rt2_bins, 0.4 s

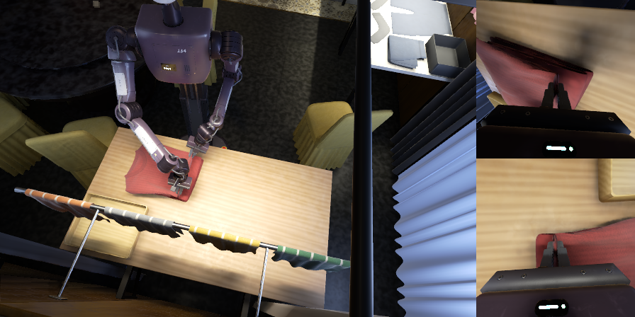R 528 -11 883, 24 -16 -96, -17 -98 12, 7. L 310 31 883, 21 -42 -89, 16 91 -39, 7. Base. Camera 1018 256 2265, -45 2 -89, -3 100 4

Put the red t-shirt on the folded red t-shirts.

0 129 138 118 122 120 130 243 130 138 118 124 129 129 243 128 128 128
